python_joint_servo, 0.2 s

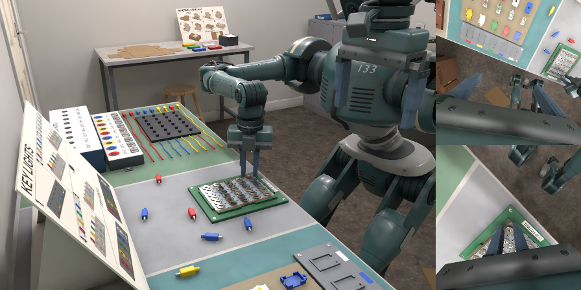R joints 86 21 -83 101 -93 96 -150, 421 -35 32, 1 -1 -100, -75 66 -1, 20. L joints 144 44 -122 75 -57 108 -154, 456 323 307, 0 0 -100, 0 -100 0, 110. Torso joints 251. Base. Camera 950 663 501, -48 -77 -41, -84 54 -3
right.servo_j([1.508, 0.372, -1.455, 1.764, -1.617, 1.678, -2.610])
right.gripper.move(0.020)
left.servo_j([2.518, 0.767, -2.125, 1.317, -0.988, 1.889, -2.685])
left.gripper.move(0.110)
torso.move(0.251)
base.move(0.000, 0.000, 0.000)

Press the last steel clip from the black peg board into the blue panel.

right.servo_j([1.502, 0.369, -1.459, 1.763, -1.624, 1.673, -2.608])
right.gripper.move(0.000)
